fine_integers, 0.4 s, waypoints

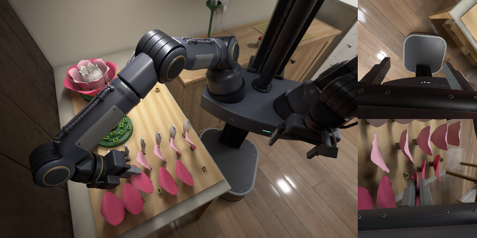R 541 -303 164, -41 43 -81, -56 58 59, 7. L 302 101 203, 0 0 -100, 0 -100 0, 100. Base. Camera 666 -121 684, -55 -22 -80, -39 92 2
54115,-30335,16387,10409,-25838,-8456,713,30155,10095,20309,-31399,-13,59,10000,0,0,0

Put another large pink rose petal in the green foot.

51257,-38725,21717,17681,-21030,-5537,421,30166,10087,20305,-31402,-13,52,10000,-8,-3,4
